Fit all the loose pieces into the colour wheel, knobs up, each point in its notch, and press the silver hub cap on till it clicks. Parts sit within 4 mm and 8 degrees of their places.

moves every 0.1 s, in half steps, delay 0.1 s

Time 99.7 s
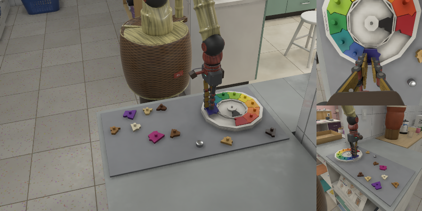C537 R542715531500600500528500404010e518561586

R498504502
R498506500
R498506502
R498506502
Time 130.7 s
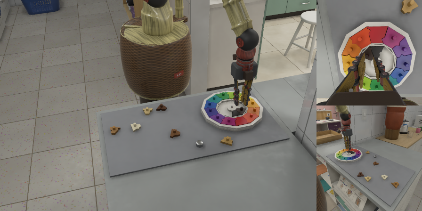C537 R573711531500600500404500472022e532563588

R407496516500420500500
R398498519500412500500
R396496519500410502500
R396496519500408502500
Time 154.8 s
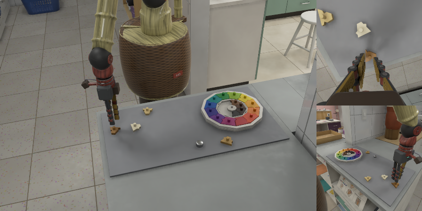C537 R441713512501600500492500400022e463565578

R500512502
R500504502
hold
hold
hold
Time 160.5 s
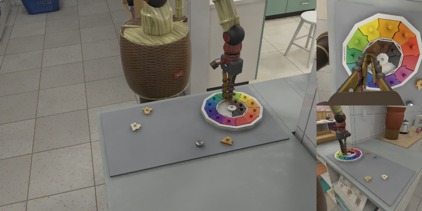C537 R564714546500600500537500407009e529559595

Re512502484
hold
hold
hold
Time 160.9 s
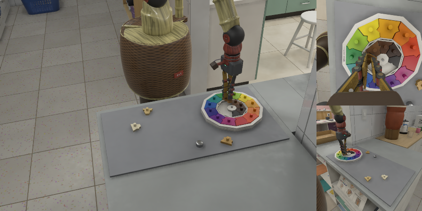C537 R564714546500600500537500407009e529559594

hold
hold
R494498501
R494498499
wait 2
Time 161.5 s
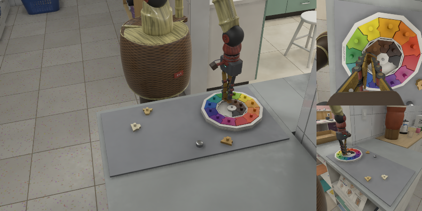C537 R564715545500600500537500407009e529559594

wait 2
R498500500500496500500
R498504500
R498506500
R498504500500498500500
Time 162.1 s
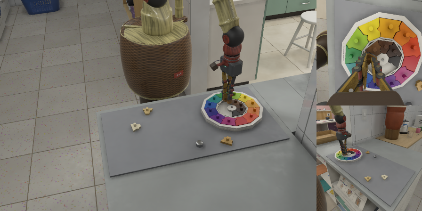C537 R564715545500600500539500408009e530559593

R498504500
R498506500
R496506501
R496506501
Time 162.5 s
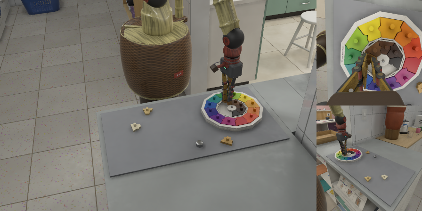C537 R564717545500600500540500408009e530561592

R496506502
R498504502
hold
hold
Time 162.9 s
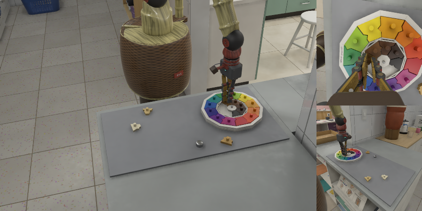C537 R564719545500600500540500408009e531562591

hold
R496498502500500500513
hold
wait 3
R498496500
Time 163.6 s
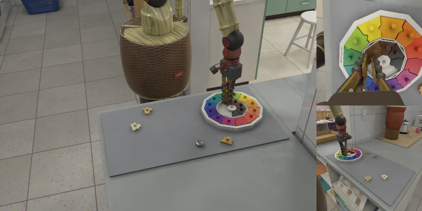C537 R564719546500600500540500408012e531562591

hold
hold
hold
hold
R498490500
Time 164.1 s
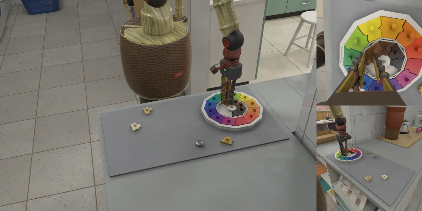C537 R564719545500600500540500408022e531562591

R498480498
R497466494500504500500
R495458489500510500500
R492462467500524500500
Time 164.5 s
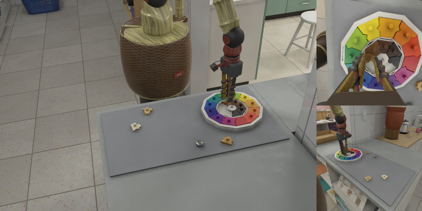C537 R564715545500600500538500407022e530560593

R487474445502540500500
R484488417502558500500
R479496400500570500500
R476500392500576500500
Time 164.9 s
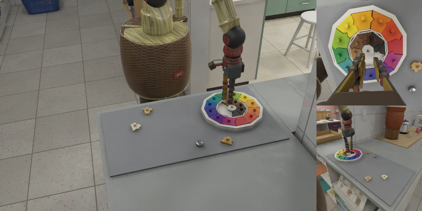C537 R562710531500600501505501400022e527560589

R476496390498580500500
R476496390498580500500
R478496392498578500500
R479498400498574500500
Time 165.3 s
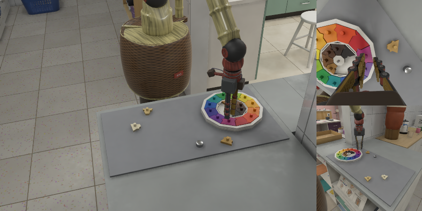C537 R557711507500600501449501414022e524568577

R481502412498566500500
R486508435498548500500
R491514459498532500500
R496516482498516500500
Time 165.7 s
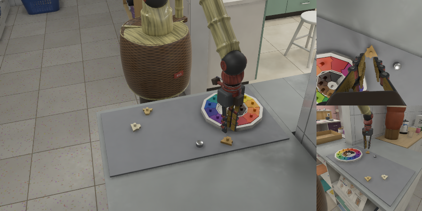C537 R554712489500600501418501443022e523577567

R500516498
R500510502
R501504504
R500500502498500500500
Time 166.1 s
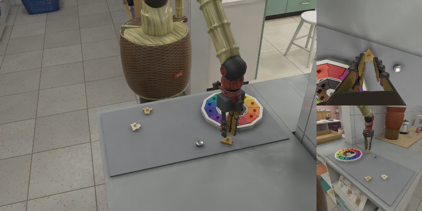C537 R553716488500600501415500447022e523581564

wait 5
R501496504
hold
R501496504
hold
hold
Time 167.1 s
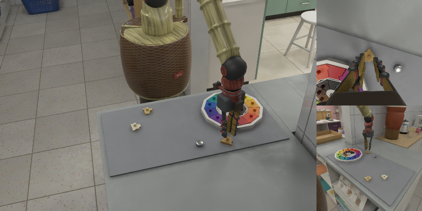C537 R554716488500600500415500447022e523581564

R500502502
R500510502
R499520504
R498524502500500500484
R498520502
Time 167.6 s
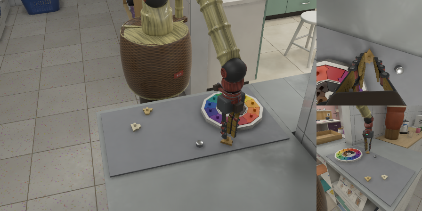C537 R554719488500600500415500447022e523582564

R500510502
R500502502
hold
hold
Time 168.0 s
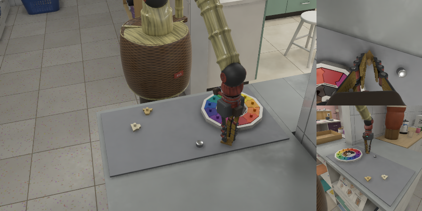C537 R554722488500600500415500447014e524585563

hold
hold
R498496502500500498496
hold
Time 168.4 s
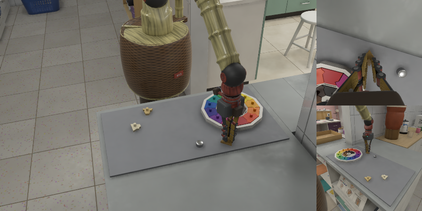C537 R554722488500600500415500447010e524585563

hold
hold
R500486502
R501472504
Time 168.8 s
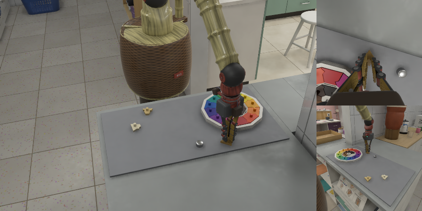C537 R554722488501600500415501447010e523584563

R501446506500504500500
R500430512500510502500
R502438530500524502500
R504460550500540500500
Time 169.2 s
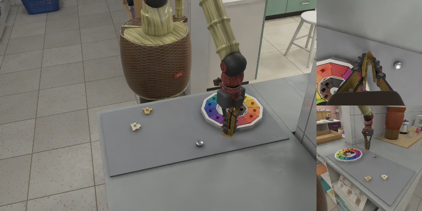C537 R554711490500600500412500452010e522578566

R505482572500560500500
R507492584502574500500
R508498594502580500500
R508496594502582500500
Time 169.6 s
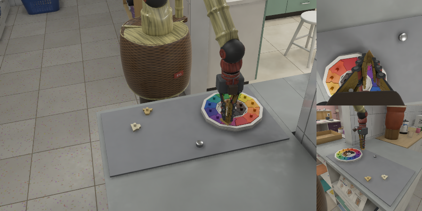C537 R555708505500600499400500497010e523569575

R506496596502584500500
R506496594502584500500
R506498592502582500500
R505498590502578500500
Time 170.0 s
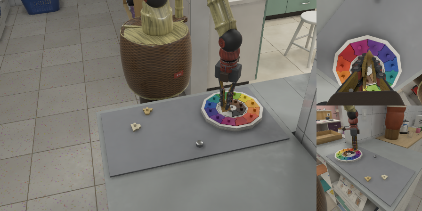C537 R557708525500600499416500555010e523561585

R506500576502568500500
R503502558502554500500
R500510534502532500500
R498518518500516498500
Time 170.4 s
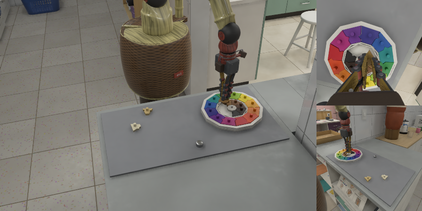C537 R558709540499600500449500586010e524556593

R497524506
R496522502
R498512500500500500500
R498504500
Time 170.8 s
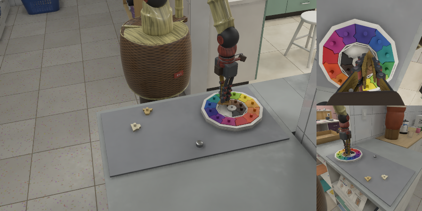C537 R558714541500600500453500588010e526559592

hold
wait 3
R498498500
R496498499
hold
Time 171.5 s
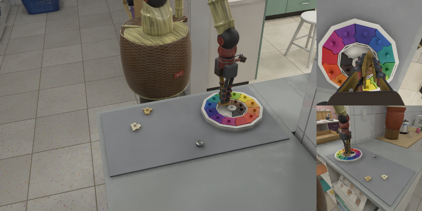C537 R558715541500600500453500588010e526559591

hold
hold
R498498502
R498500502
R498504502
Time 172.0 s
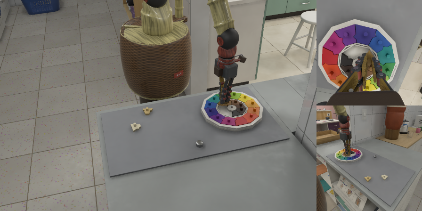C537 R558715541500600500453500588010e526559591

R498506502
R498506500
R498506500
R498506500
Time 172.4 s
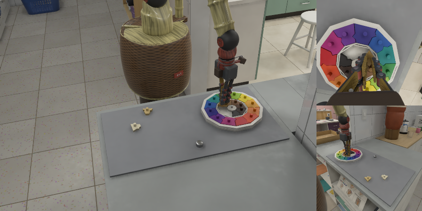C537 R558716541500600500453500588010e527560590

R496506502
R496504502
R498506502
R498504500
